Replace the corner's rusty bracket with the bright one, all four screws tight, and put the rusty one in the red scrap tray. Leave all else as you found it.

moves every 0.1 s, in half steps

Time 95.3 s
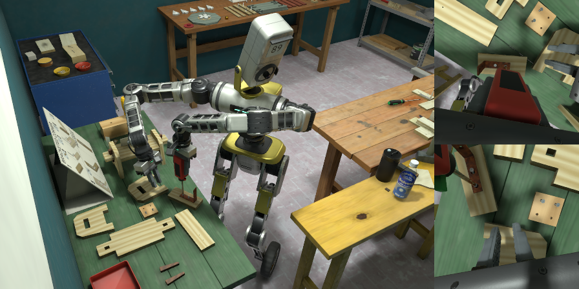C539 R442775523527595484448500415020e411716602 L468754521495600493422500563042e536680500

L500524500
L500524500
L500522500
L500520500
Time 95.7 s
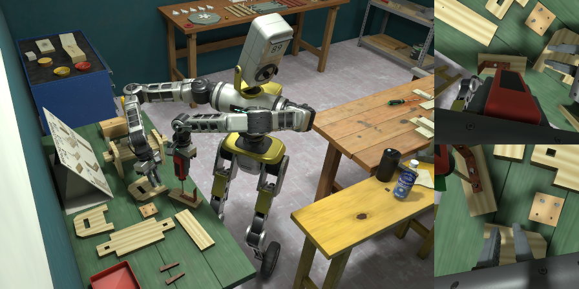C539 R442775523527595484448500415020e411716602 L468753521495600493422500563042e536680500

L500518500
L500518500
L499516498
L499514498
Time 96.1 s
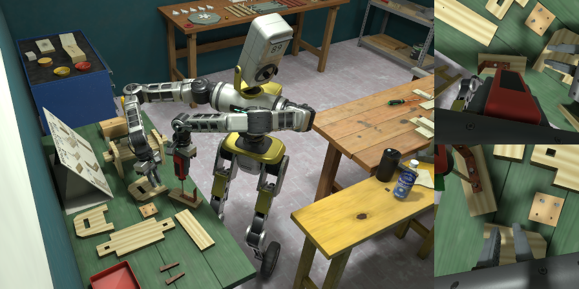C539 R442775523527595484448500415020e411716602 L468753521495600493422500563042e536679500

L499514496
L499514496
L499514498
L499514498
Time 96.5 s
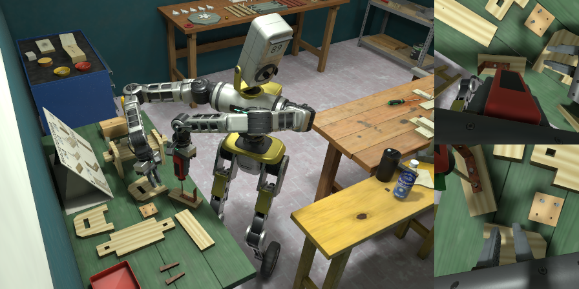C539 R442775523527595484448500415020e411716602 L468753520495600493422500562042e536679500

hold
L500512500
hold
hold
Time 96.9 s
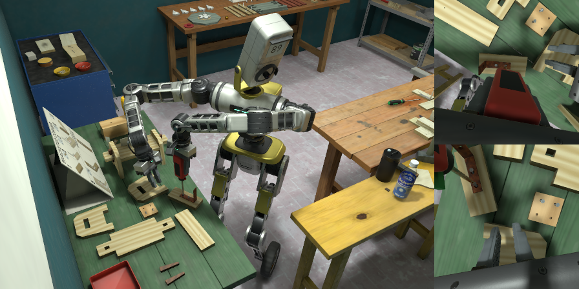C539 R442775523527595484448500415020e411716602 L468753520495600493422501562042e536680500

hold
hold
hold
hold
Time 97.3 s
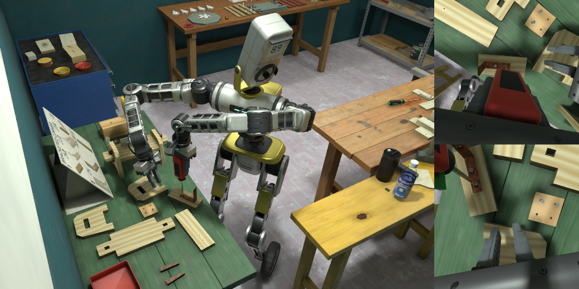C539 R442775523527595484448500415020e411716602 L468753520496600493422501562042e536679500

hold
hold
hold
hold
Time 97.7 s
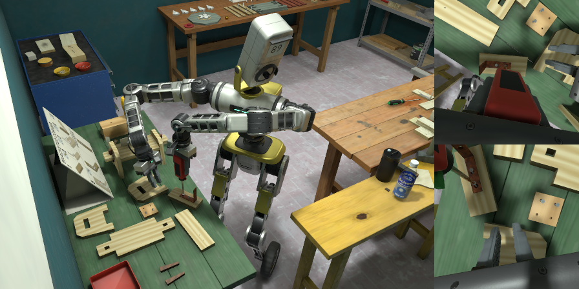C539 R442775523527595484448500415020e411716602 L468753520496600494422501562042e536679500

L496508499
L499504498
L498500501
L498498501
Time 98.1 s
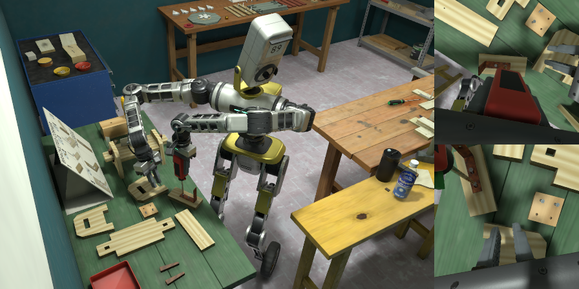C539 R442775523527595484448500415020e411716602 L468753520496600493422501562042e536679500

L498498499
L497496497
L496496493
L496494493
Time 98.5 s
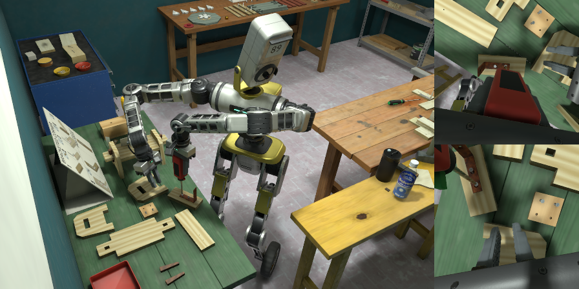C539 R442775523527595484448500415020e411716602 L467752519495600494422500562042e536680500

L497490495
L498482499e502488506
L499466498e504482507
L500456500e508480506
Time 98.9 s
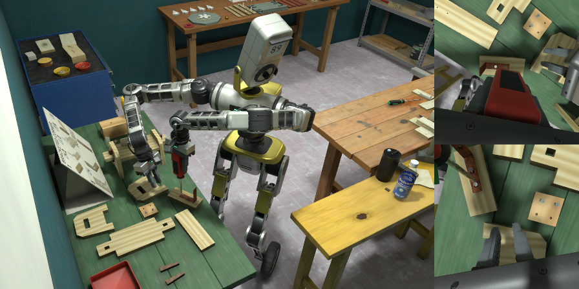C539 R442775523527595484448500415020e411716602 L467747519495600493422500562042e537678501

L500468500e505486503
hold
hold
L500500500
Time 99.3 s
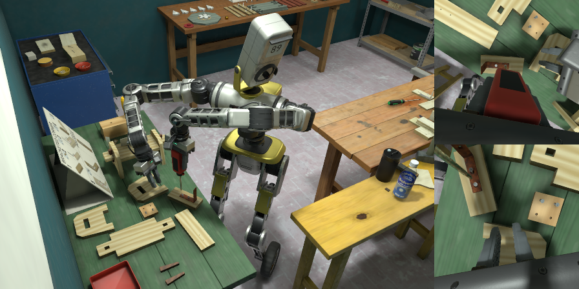C539 R442775523527595484448500415020e411716602 L467745519495600493422500562042e537676501

R500500500 L503494497500504500500
L516478475500528500500
R506500500 L530462451500556500500
R542502495 L540468433500576500500e559504451
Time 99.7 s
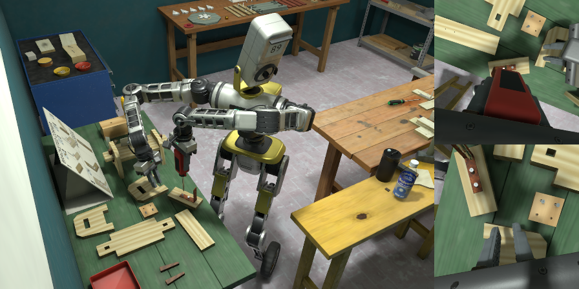C539 R443775523527595484448500415020e411716602 L471740512493600495442500581042e542676497

R580504491500498500500 L545486428500584500500e563514448
R599506492 L548496425500588500500e561526449
R597508493500498500500 L548500425500588500500e560528455
R583522494500498500500 L549502427500588500500e556528462
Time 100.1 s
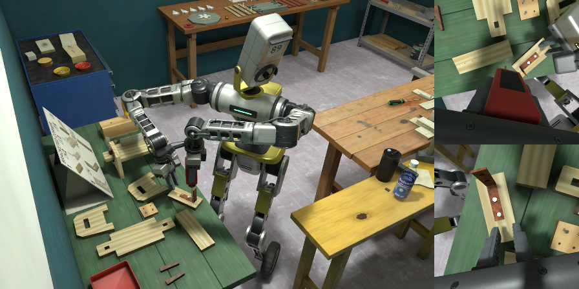C539 R463777521527595484449500414020e412719593 L481739496491600500502500600042e556680486

R563534496500498500500 L549500427500588500500e551526468
R534528497 L546500426500588500500e547528473
R512510499 L546500426498588501500e542524479
L549502427498588501500e539524481
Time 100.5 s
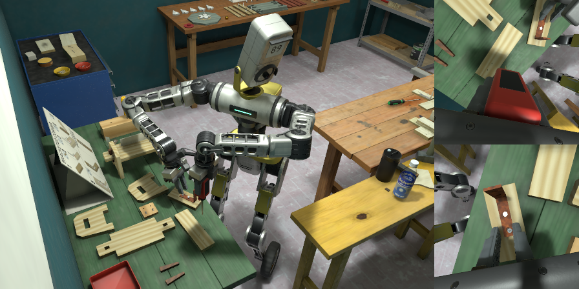C539 R469781520527595485450500414020e413722587 L491740480493600505561500579042e566686480

L546500432498582501500e531522485
L528500457500552500500e517512493
L510498485
L500498500
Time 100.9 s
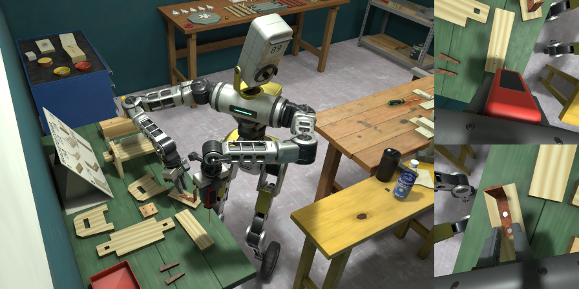C539 R469781520527595485450500414020e413722587 L496740472495600507582500557042e570689478

hold
hold
hold
R500512500
R500524500
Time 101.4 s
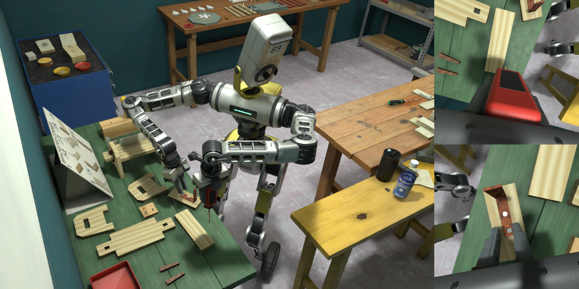C539 R469781520527595484450500414020e413723587 L496740473495600507582500557042e570689478

R500530500
R500528500
R500518500
hold
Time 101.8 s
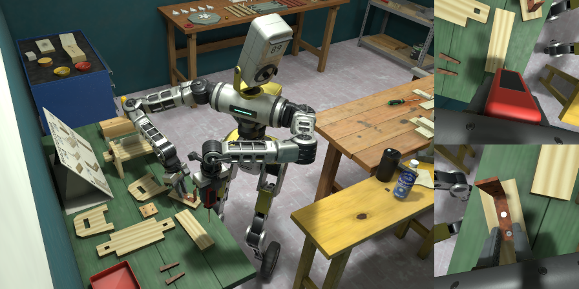C539 R469787520527595485450500414020e414725587 L496740473495600507582500557042e570689478

hold
R500498500
R500496500501498502497
hold
R500500500500500500497
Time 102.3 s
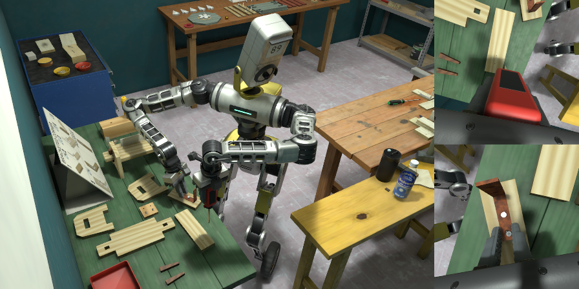C539 R469787520526595485450500413017e414725587 L496740473495600507582500557042e570689478

hold
R498500501500500500497
hold
R500500500500500500497
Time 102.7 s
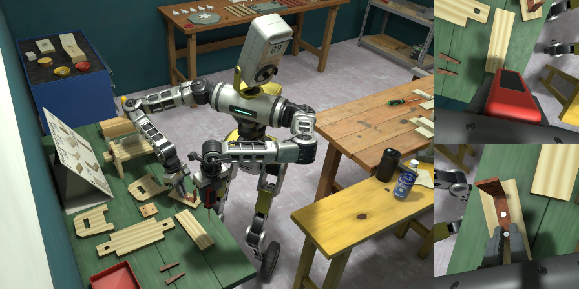C539 R469787520526595485450500413011e414725587 L496740473495600507582500557042e570689478

hold
R500500500500500500497
hold
hold
hold
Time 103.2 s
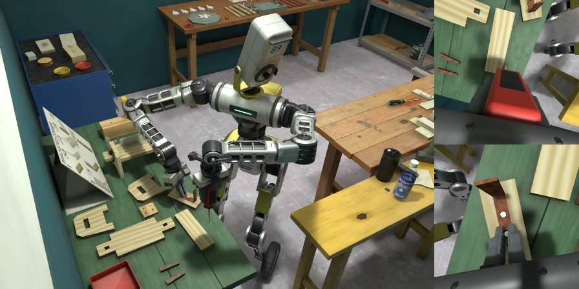C539 R469787520526595485450500413006e414725587 L496740473495600507582500557042e570689478

R501488502
R498476499499502498500
R477468490499510498500
R449468480500518500500
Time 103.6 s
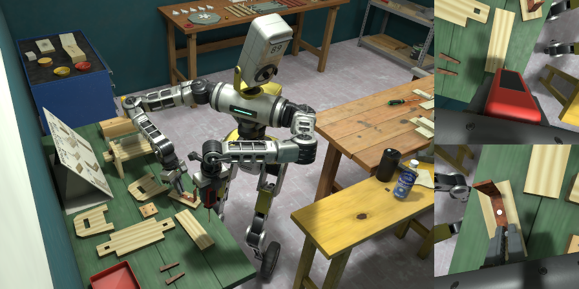C539 R466782519526595484446500416006e413723588 L496740473495600507582500557042e570689478

R426478472500526500500
R414490465500532500500
R408500464500534500500
R408504464500532500500
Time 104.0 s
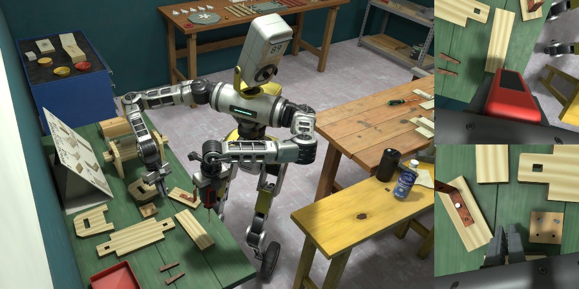C539 R447780512522595478429501430006e412721591 L496740473495600507582500557042e570689478

R420516470500528500500e499494498
R438526475501522502500e500498494
R463518487501514502500
hold
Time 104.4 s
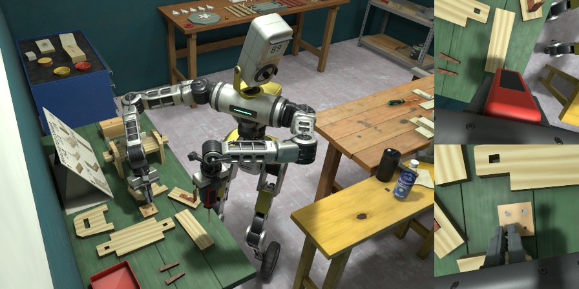C539 R436784507519595476420501440006e412721591 L496740473495600507582500557042e570689478

R498500501
hold
R500502500498500501500
R502512499497500503500
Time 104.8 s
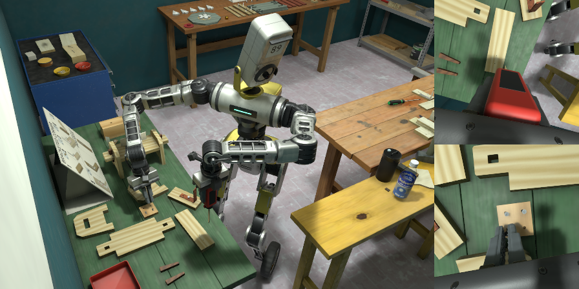C539 R436784507518595475420500441006e412721591 L496740473495600507582500557042e570689478

R500522500495500505500
R500522500
R500516500
R500512500
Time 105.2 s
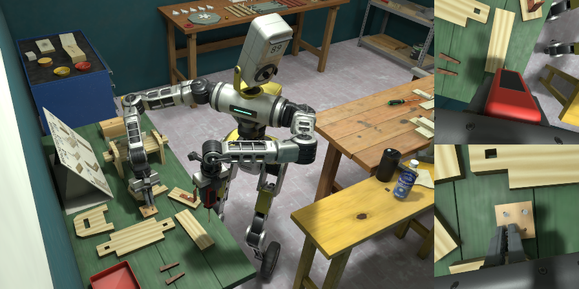C539 R436788507516595473420497441006e412722591 L496740473495600507582500557042e570689478

R500510500500500500514
R500506500
hold
hold
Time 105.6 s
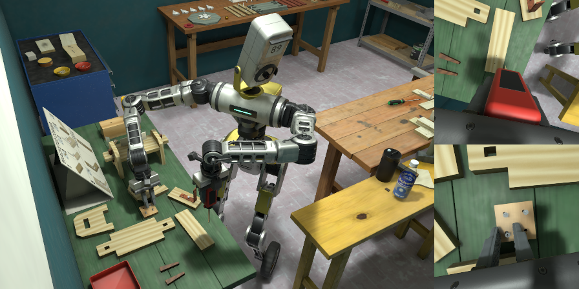C539 R436789507516595473420497441020e413723591 L496740473495600507582500557042e570689478

hold
hold
R531472508500490500500
R564446516502480499500
R588450520502474499500
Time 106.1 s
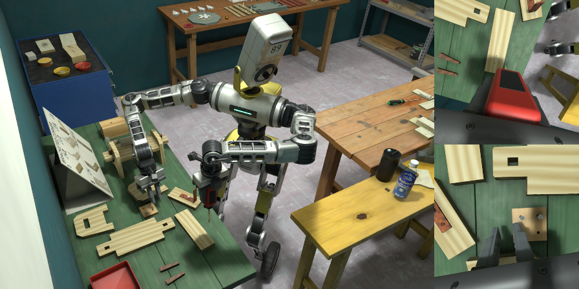C539 R445782509519595475425497433020e412721591 L496740473495600507582500557042e570689478

R601470523501470498500
R608482525501468498500
R607488528503468497500
R595502524503470497500
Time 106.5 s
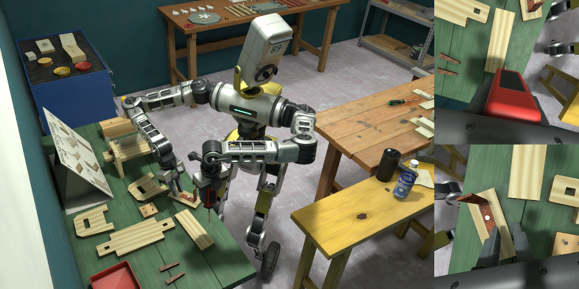C539 R467779515525595482443500418020e413722586 L496740473495600507582500557042e570689478

R578516521502476499500
R546514510500486500500e505504478
hold
hold
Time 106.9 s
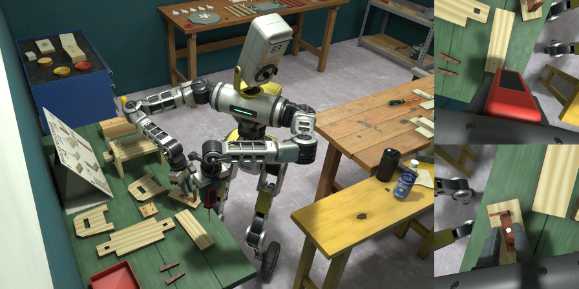C539 R475781517527595484450500413020e415724580 L496740473495600507582500557042e570689478

hold
R500500500
hold
R501506502
R500518500
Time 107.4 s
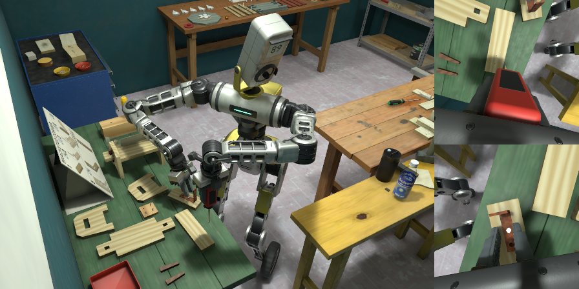C539 R475782517527595484450500413020e415724580 L496740473495600507582500557042e570689478

R502526499502500499500
R502528499
R502522501
R500510500
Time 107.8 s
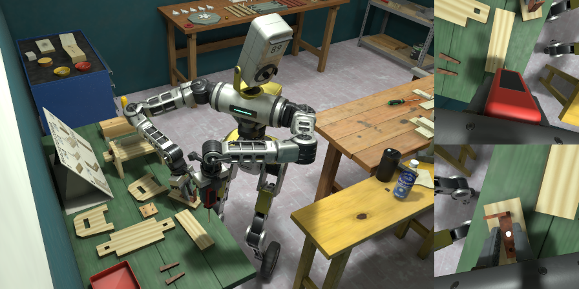C539 R476787517527595485450501413020e415726580 L496740473495600507582500557042e570689478

hold
hold
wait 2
R500498500498502501497
R500498500498502501497
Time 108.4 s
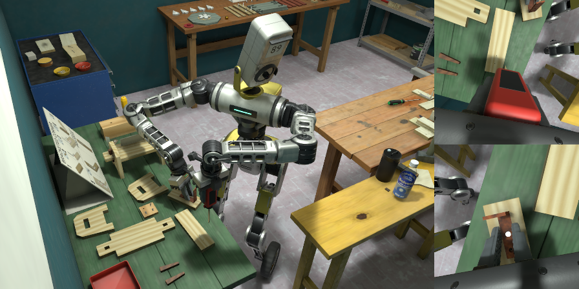C539 R476787516527595484449500414017e415726580 L496740473495600507582500557042e570689478

R500500500500500500497
hold
R500500500500500500497
hold
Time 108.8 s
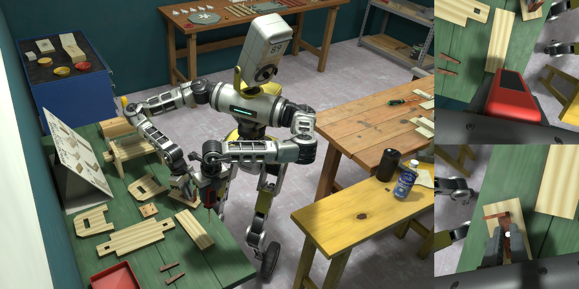C539 R476787516527595485449500414011e415726580 L496740473495600507582500557042e570689478

R500500500500500500497
hold
R500500500500500500497
hold
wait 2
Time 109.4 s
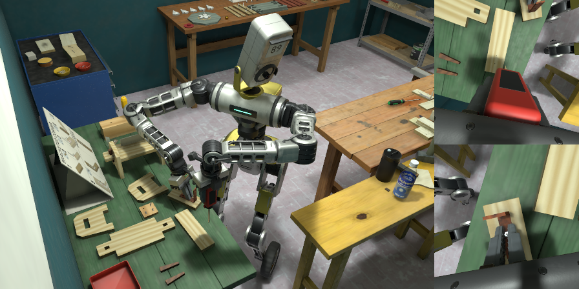C539 R476787516527595485449500414006e415726580 L496740473495600507582500557042e570689478

R500488500
R496476499
R473466493500506500500
R446468485500512500500
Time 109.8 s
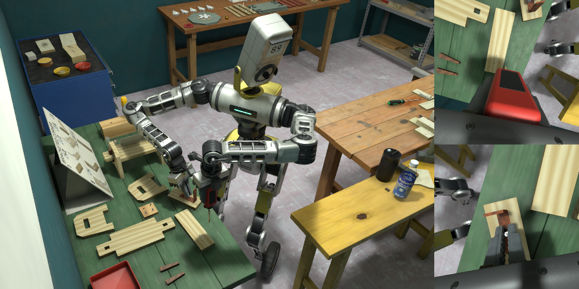C539 R473783516526595484448500415006e415724581 L496740473495600507582500557042e570689478

R422478477500520500500
R406492473500524500500
R402498472500526500500
R402500472500526500500
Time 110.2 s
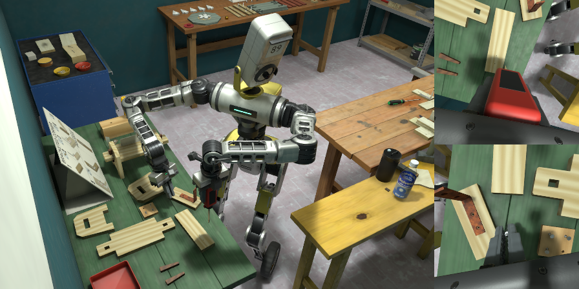C539 R455780510524595480435500424006e413721587 L496740473495600507582500557042e570689478

R402502472500526500500
R402504472500524500500
R415516477500522500500
R433524481501518502500
